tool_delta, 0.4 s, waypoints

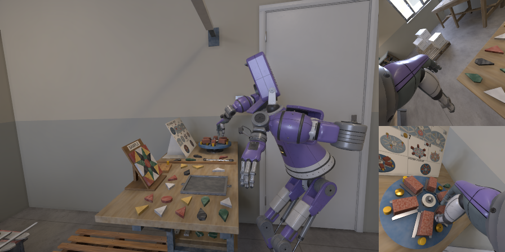R 240 340 1772, 0 100 0, -50 0 86, 17, tips 15 24 124, 15 69 125, 7 43 73, -10 40 66. L 207 321 786, 0 100 0, 54 0 84, 96, tips 15 12 123, 21 -106 124, 4 -106 125, -13 -107 122. Base. Camera 480, -1 15 99, 100 5 0

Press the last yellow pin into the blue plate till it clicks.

R642474501500500457501t500500500i500500500m500500502r500500500 L500500500 B500500500
